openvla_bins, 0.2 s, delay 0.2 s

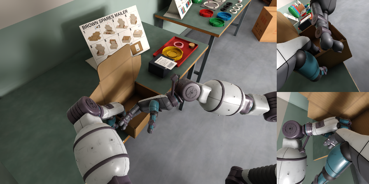R -10 128 682, -49 70 -52, -74 -2 67, 119, tips 22 -14 152, 30 130 153, 6 130 155. L -99 149 849, 3 65 76, -57 63 -52, 4, tips 23 -50 150, 30 -73 152, 6 -74 152. Base. Camera 1540, 0 -68 -74

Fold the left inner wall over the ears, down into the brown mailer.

128 128 128 128 128 128 254 128 128 128 128 128 128 128 128 128 128 128 128 128 128 128 1 128 126 128 128 130 129 128 129 128 128 128 128
